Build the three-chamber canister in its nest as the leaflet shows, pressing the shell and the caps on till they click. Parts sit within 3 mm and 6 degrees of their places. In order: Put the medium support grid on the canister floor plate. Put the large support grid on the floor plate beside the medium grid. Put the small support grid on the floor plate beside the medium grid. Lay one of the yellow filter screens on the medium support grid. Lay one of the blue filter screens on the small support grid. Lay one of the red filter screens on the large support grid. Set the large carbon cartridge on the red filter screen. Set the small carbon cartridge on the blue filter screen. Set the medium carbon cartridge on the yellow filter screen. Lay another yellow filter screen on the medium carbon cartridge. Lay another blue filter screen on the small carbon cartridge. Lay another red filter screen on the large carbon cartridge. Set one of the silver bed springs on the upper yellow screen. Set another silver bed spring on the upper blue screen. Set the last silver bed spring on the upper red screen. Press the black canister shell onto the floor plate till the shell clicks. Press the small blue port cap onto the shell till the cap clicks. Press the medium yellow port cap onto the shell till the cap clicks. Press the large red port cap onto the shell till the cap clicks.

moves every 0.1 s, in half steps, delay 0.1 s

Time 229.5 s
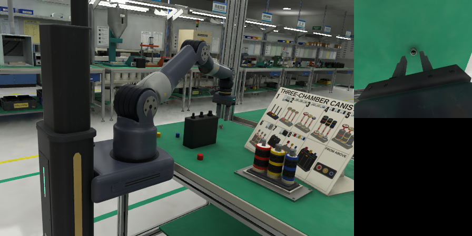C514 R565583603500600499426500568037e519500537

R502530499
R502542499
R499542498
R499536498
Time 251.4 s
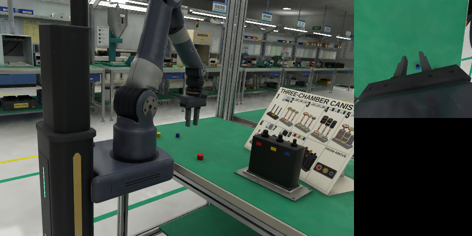C514 R520577540500600499423499436033e488455495

R453526566
R466520548
R478512532
R490504516
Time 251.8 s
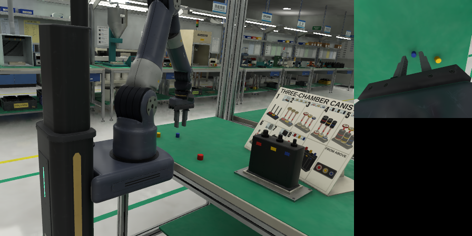C514 R509583554501600499423500436033e488459506

hold
R499500498
hold
hold
hold
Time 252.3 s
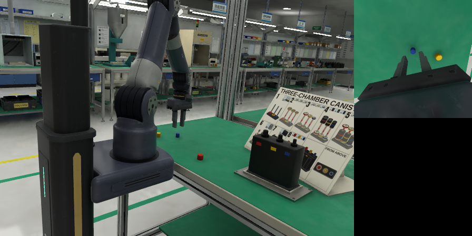C514 R508583556500600499423500436033e487459508

R501498498
hold
hold
R501500498
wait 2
R501514498
R501530498
R502542499
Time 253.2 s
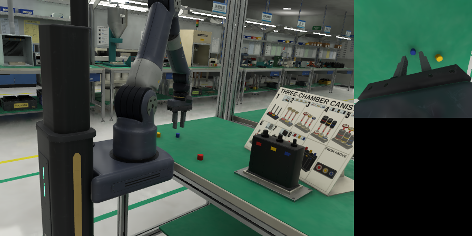C514 R508586556500600499423500436033e488460509

R500544500
R499534498
R499522498
hold
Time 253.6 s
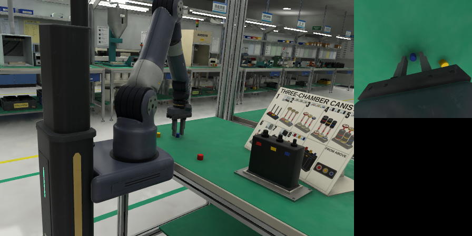C514 R508594556500600499423500436033e491464516

R501502498
hold
R499500498500500500475
hold
hold
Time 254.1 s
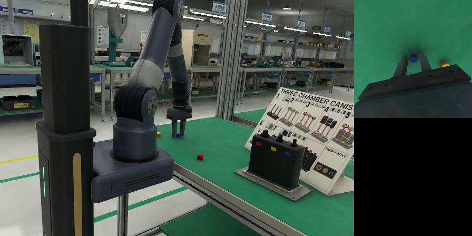C514 R508595556500600499423499436032e491464516

hold
hold
hold
R501490498
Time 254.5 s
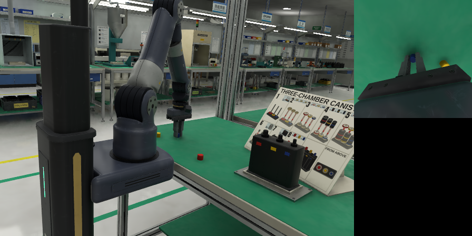C514 R508595556500600499423499436016e491464516

R501478498
R506460492
R513442481
R526432463
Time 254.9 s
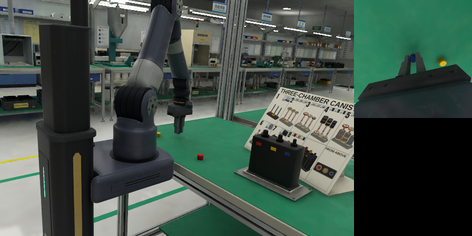C514 R509588555500600499423500436016e490462512

R541432444
R552438430
R556444424500500500500
R560448421
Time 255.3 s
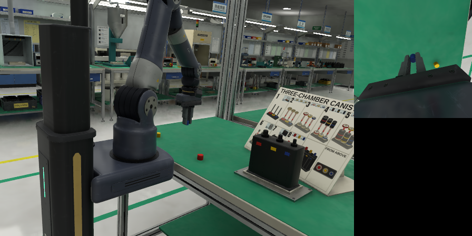C514 R518575543500600500423500436016e488455497

R559450419
R560452421
R561454419
R563456418
